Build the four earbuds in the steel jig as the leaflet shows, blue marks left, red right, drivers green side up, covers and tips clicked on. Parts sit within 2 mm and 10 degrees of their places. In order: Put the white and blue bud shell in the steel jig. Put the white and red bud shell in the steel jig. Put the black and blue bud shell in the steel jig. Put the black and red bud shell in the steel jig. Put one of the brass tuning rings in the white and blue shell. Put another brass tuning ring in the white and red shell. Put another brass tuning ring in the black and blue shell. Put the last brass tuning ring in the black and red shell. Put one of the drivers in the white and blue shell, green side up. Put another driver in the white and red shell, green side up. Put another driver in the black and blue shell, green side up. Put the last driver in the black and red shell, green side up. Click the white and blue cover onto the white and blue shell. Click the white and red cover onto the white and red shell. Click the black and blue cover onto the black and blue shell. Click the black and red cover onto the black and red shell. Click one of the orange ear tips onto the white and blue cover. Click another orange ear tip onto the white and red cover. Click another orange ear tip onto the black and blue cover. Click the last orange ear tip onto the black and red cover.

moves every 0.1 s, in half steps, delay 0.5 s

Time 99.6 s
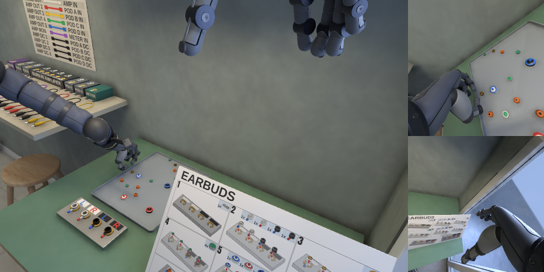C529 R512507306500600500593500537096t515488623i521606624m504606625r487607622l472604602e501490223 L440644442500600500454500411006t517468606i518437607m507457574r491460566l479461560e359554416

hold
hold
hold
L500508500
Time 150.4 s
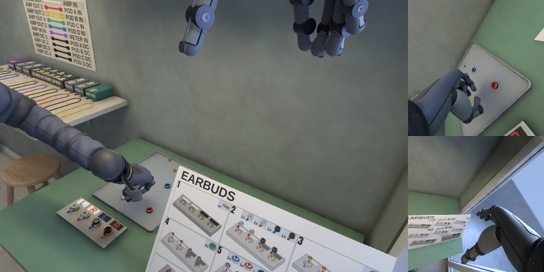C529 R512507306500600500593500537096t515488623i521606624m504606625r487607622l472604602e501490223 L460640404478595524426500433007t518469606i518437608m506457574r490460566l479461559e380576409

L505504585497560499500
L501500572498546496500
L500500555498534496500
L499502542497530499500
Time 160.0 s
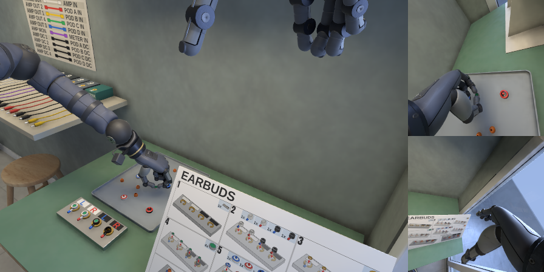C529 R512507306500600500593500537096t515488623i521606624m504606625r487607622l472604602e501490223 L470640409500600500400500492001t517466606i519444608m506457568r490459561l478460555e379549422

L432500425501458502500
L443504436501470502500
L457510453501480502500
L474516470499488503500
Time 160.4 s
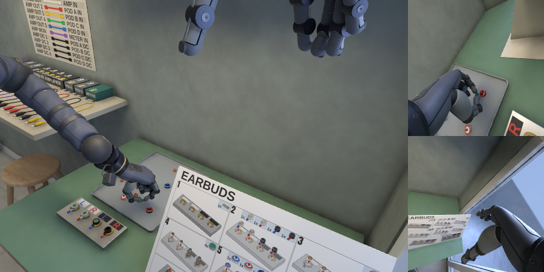C529 R512507306500600500593500537096t515488623i521606624m504606625r487607622l472604602e501490223 L459639390500600500412500452001t517466606i519444608m506457568r490459561l478460555e374559418

L486514484499494503500
L496510495
hold
hold
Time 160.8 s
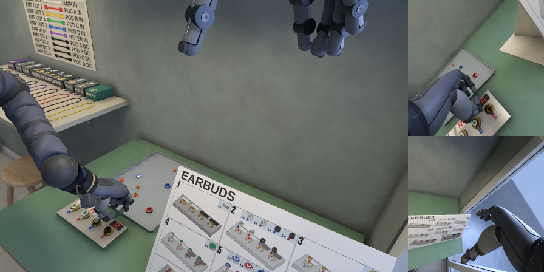C529 R512507306500600500593500537096t515488623i521606624m504606625r487607622l472604602e501490223 L445639375501600500429501430001t517466606i519444608m506457568r490459561l478460555e372569413

L499500498500498500500
hold
L500500500500500500500
hold
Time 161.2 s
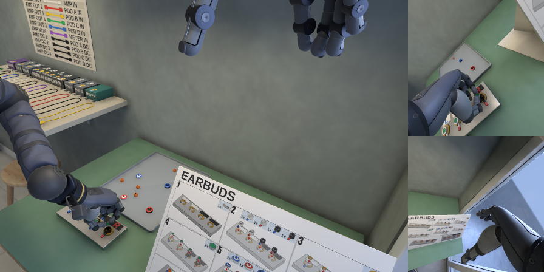C529 R512507306500600500593500537096t515488623i521606624m504606625r487607622l472604602e501490223 L443642373500600500432500427001t517466606i519444608m506457568r490459561l478460555e372571411

hold
L500502500
L498508501
L496514500
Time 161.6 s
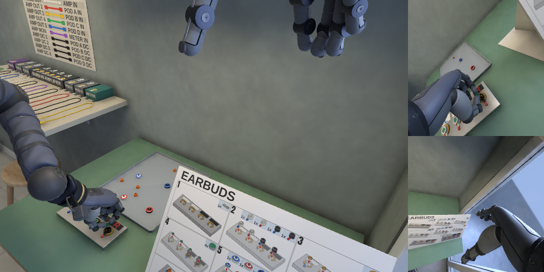C529 R512507306500600500593500537096t515488623i521606624m504606625r487607622l472604602e501490223 L443642373500600500432500427001t517466606i519444608m506457568r490459561l478460555e372571411

L497514499
L500510500
L500506500
L500504500
L500504500
L500504500
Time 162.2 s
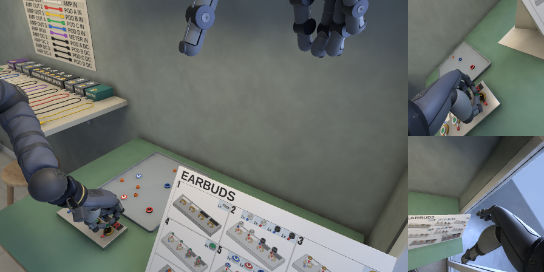C529 R512507306500600500593500537096t515488623i521606624m504606625r487607622l472604602e501490223 L442644373500600500432500427001t517466606i519444608m506457568r490459561l478460555e372571411

L500504500
L500504500
hold
hold
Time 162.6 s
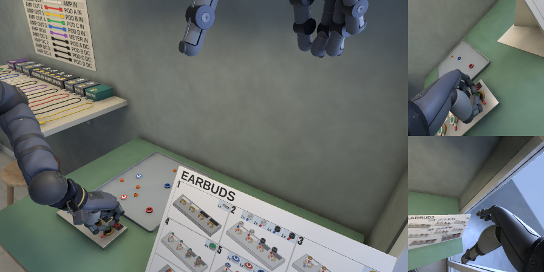C529 R512507306500600500593500537096t515488623i521606624m504606625r487607622l472604602e501490223 L442645373500600500432500427001t517466606i519444608m506457568r490459561l478460555e372572410

hold
hold
hold
L500500500t500499500i500501500
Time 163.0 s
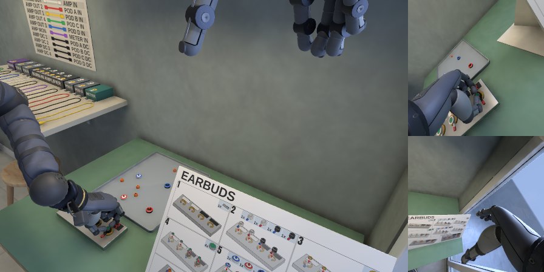C529 R512507306500600500593500537096t515488623i521606624m504606625r487607622l472604602e501490223 L442646373500600500432500427001t517466606i519444608m506457568r490459561l478460555e372572410

L500498500t500500499i500501500
Lt500502500i500498500
Lt500504501i500497500
Lt500503501i499494500m500500501r500500501
Lt500501500m500500502r500500502l500500502
Lt500499499m500500502r500501503
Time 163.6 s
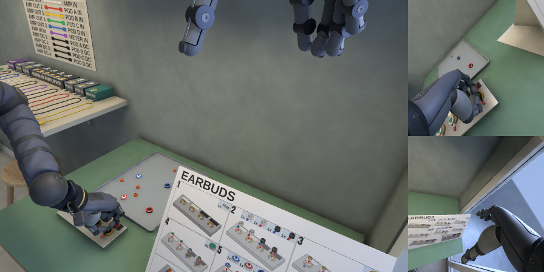C529 R512507306500600500593500537096t515488623i521606624m504606625r487607622l472604602e501490223 L442646373500600500432500427001t517466606i519444608m506457568r490459561l478460555e372572410

Lm500500502r500501503
L500498500t500503500i500496500m500500502r500500502l500500501
L500486500m500500502r500500502l500500501e505490506
L501472506500496500500m500500502
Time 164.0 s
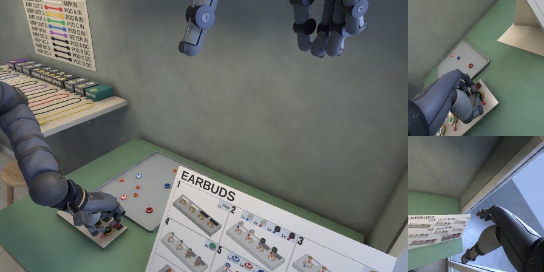C529 R512507306500600500593500537096t515488623i521606624m504606625r487607622l472604602e501490223 L442646373500600500432500427007t517469607i518439608m506457569r490459562l478460556e372572410

L502470530500488500500m500500502l501501502
L506478557500480500500
L507488574500472500500
L506496581500466500500
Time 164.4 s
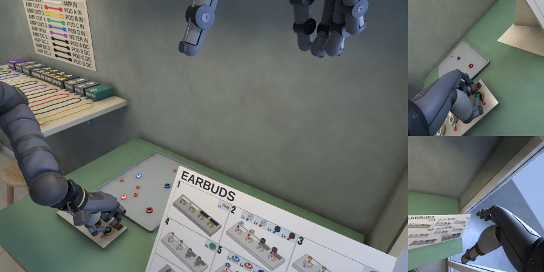C529 R512507306500600500593500537096t515488623i521606624m504606625r487607622l472604602e501490223 L442645373500600500432500427010t517471606i518435608m506457572r490460565l478460558e372571411

L507502578500464500500
L507504574500464500500
L506504567500464500500
L505502566501464502500
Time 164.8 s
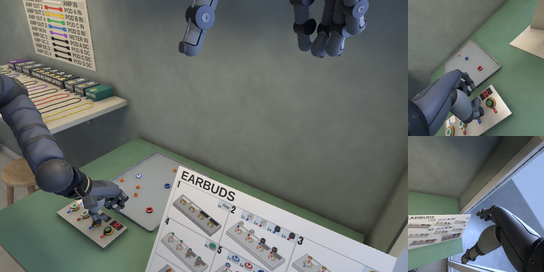C529 R512507306500600500593500537096t515488623i521606624m504606625r487607622l472604602e501490223 L443640383500600500443500418012t517472606i518434608m506457574r490460566l479461560e371566414

L505502566503462501500e515498504
L508502567502462499500
L506504567500464500500
L506504567500464500500
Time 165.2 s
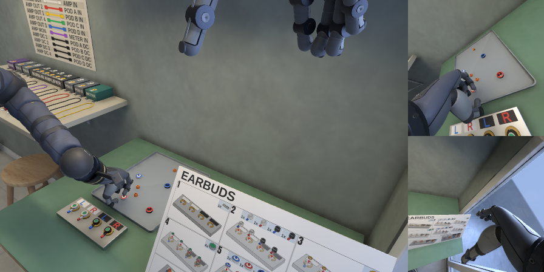C529 R512507306500600500593500537096t515488623i521606624m504606625r487607622l472604602e501490223 L444641399500600499467500406012t517472606i518434608m506457574r490460566l479461560e371564415

L506504572500464500500
L508504576500464500500
L507506574500468500500
L505508566501476502500
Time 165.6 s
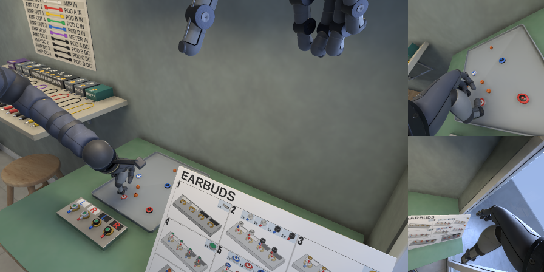C529 R512507306500600500593500537096t515488623i521606624m504606625r487607622l472604602e501490223 L446641414500600500494500400012t517472606i518434608m506457574r490460566l479461560e374563416

L503512547503484501500
L503516525502490499500
L500510511502494499500
L500504504
